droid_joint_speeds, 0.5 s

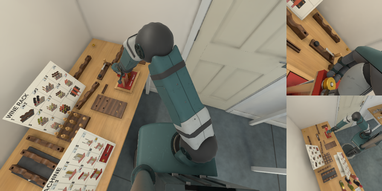R joints -38 45 106 -11 -25, 528 369 198, 24 -14 -96, 53 85 1, 24, tips 15 24 124, 23 64 126, 6 64 125. Torso joints 798. Base. Head 4 64. Camera 2 177 929, 44 3 -90, 6 -100 0

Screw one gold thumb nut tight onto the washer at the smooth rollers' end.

[0.00, 0.00, 0.00, 0.00, 0.00, 0.96, 0.006, 0.066, -0.024, -0.004, -0.031, -0.013, -0.002, -0.033, -0.015, 0.000, 0.000, 0.000, 0.000, 0.00, 0.00]
